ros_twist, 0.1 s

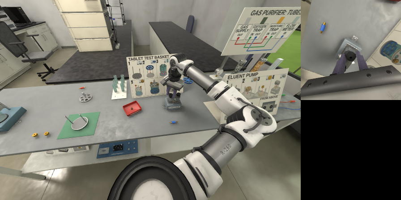R 734 -115 115, 0 0 -100, 59 81 0, 33. Base. Camera 251 3 558, 70 2 -72, 3 -100 0

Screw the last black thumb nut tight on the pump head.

twist: {linear: {x: 0.000, y: 0.000, z: 0.000}, angular: {x: 0.00, y: 0.00, z: 2.22}}
gripper: {position: 0.033}
cmd_vel: {linear: {x: 0.000, y: 0.000}, angular: {z: 0.00}}
